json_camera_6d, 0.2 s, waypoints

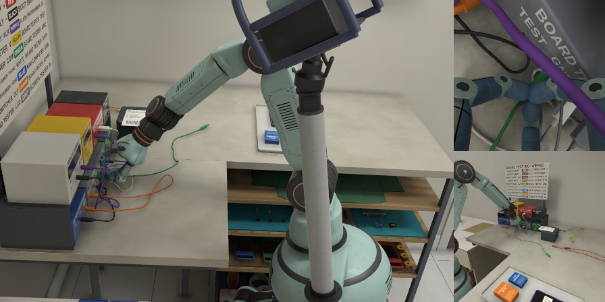R -335 75 1420, -66 71 27, -37 -61 70, 0, tips 0 -7 133, 5 4 130, -8 7 133. Base. Camera 1683, 6 -86 -51
{"arm": {"position": [-0.335, 0.075, 1.420], "rotation": [-0.656, -0.358, -0.664, -0.374, -0.610, 0.698], "gripper": 0.000, "thumb": [0.000, -0.007, 0.133], "index": [0.005, 0.004, 0.130], "middle": [-0.008, 0.007, 0.133]}, "base": [0.000, 0.000, 0.000]}

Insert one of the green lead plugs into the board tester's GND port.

{"arm": {"position": [-0.347, 0.075, 1.418], "rotation": [-0.648, -0.356, -0.673, -0.383, -0.611, 0.692], "gripper": 0.016, "thumb": [0.000, 0.013, 0.116], "index": [-0.015, -0.009, 0.109], "middle": [0.016, -0.009, 0.106]}, "base": [0.000, 0.000, 0.000]}
